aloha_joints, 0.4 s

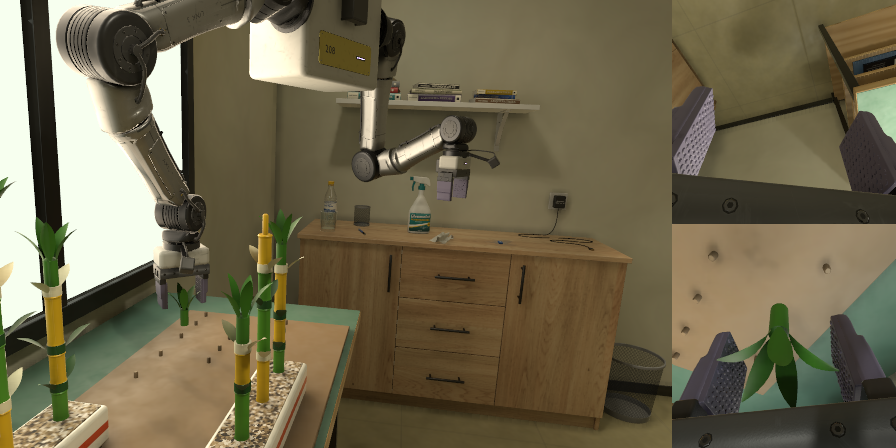R joints 18 67 -119 107 -14 -40 131, -1 -397 118, 0 0 -100, -32 -95 0, 64. L joints -16 14 -3 133 14 -115 13, 273 264 309, 0 0 -100, 0 -100 0, 94. Torso joints 652. Base. Camera 758 -923 441, -58 79 -18, 80 60 4
[-0.274, 0.249, -0.051, 2.315, 0.250, -2.009, 0.226, 1.00, 0.312, 1.162, -2.083, 1.864, -0.246, -0.703, 2.289, 0.68, 0.652, 0.000, 0.000, 0.000]

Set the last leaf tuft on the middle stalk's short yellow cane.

[-0.274, 0.249, -0.051, 2.314, 0.249, -2.008, 0.226, 1.00, 0.531, 1.408, -2.123, 2.141, -0.019, -0.711, 2.005, 0.57, 0.652, 0.000, 0.000, 0.000]
